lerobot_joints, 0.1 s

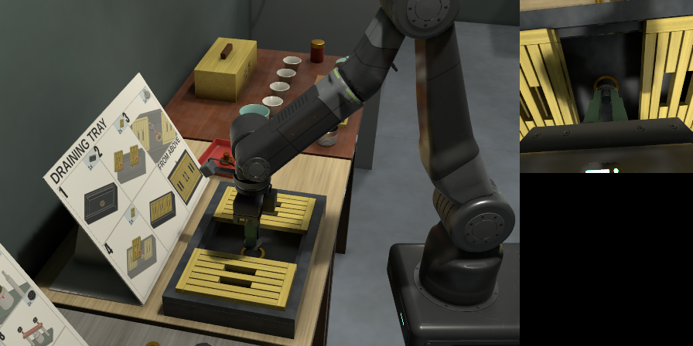R joints -5 28 102 0 50 18, 465 -33 60, 0 0 -100, -23 -97 0, 13. Torso joints 372. Camera 460 941 864, -1 -83 -56, -100 1 0
{"j1.pos": -4.5, "j2.pos": 28.2, "j3.pos": 102.2, "j4.pos": -0.1, "j5.pos": 49.7, "j6.pos": 18.1, "grip.pos": 12, "t1.pos": 372.5}

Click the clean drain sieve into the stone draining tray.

{"j1.pos": -4.6, "j2.pos": 29.3, "j3.pos": 102.7, "j4.pos": 0.1, "j5.pos": 48.0, "j6.pos": 18.0, "grip.pos": 0, "t1.pos": 372.6}
